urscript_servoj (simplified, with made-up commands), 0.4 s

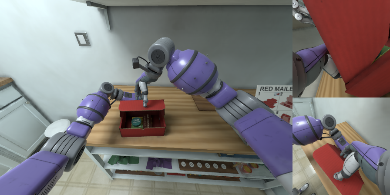R joints 94 23 -55 98 67 -97 47, 492 2 212, -33 8 -94, 89 37 -28, 67, tips 15 6 124, 21 88 126, 4 88 125, -13 88 121. L joints 70 11 -24 59 77 -77 -85, 607 24 59, 25 -31 -92, 8 95 -30, 37, tips 15 -21 124, 21 -73 125, 4 -73 125, -13 -73 122. Torso joints 463. Base. Head -3 39. Camera 157 -5 501, 78 -4 -63, -5 -100 0
right: servoj([1.6339, 0.3960, -0.9657, 1.7185, 1.1776, -1.6863, 0.8229])
right: rq_move(78)
right: set_thumb([0.015, 0.006, 0.124])
right: set_index([0.021, 0.088, 0.126])
right: set_middle([0.004, 0.088, 0.125])
right: set_ring([-0.013, 0.088, 0.121])
left: servoj([1.2178, 0.1965, -0.4172, 1.0267, 1.3386, -1.3361, -1.4850])
left: rq_move(158)
left: set_thumb([0.015, -0.021, 0.124])
left: set_index([0.021, -0.073, 0.125])
left: set_middle([0.004, -0.073, 0.125])
left: set_ring([-0.013, -0.073, 0.122])
set_torso([0.463])
set_base([0.000, 0.000, 0.0000])
set_head([-0.0498, 0.6821])

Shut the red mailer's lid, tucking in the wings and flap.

right: servoj([1.6311, 0.3919, -0.9688, 1.7061, 1.1800, -1.6866, 0.8130])
right: set_index([0.021, 0.087, 0.126])
right: set_middle([0.004, 0.087, 0.125])
right: set_ring([-0.012, 0.088, 0.121])
left: servoj([1.2042, 0.2010, -0.4168, 1.0504, 1.3376, -1.3356, -1.4757])
left: set_middle([0.004, -0.072, 0.125])
set_base([0.000, 0.000, -0.0001])
set_head([-0.0482, 0.6821])
